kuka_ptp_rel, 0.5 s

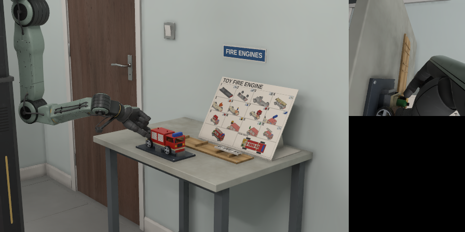R joints 65 -8 115 55 -77 -125, 422 -312 65, 57 -53 -63, 71 70 5, 11, tips 21 37 148, 20 82 150, 8 53 85, -14 50 77. Torso joints 653. Base. Camera -821 -1955 648, 63 74 -24, 76 -65 0

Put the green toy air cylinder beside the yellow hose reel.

PTP_REL {A1 0.08, A2 0.55, A3 3.11, A4 -0.57, A5 -2.14, A6 3.01}
GRIP(14.1)
SET_thumb({thumb_x -0.9, thumb_y -1.2, thumb_z 0.6})
SET_index({index_x 0.2, index_y -3.4, index_z -0.1})
SET_middle({middle_x -0.9, middle_y -0.4, middle_z 4.8})
SET_ring({ring_x 0.0, ring_y -1.3, ring_z 0.7})
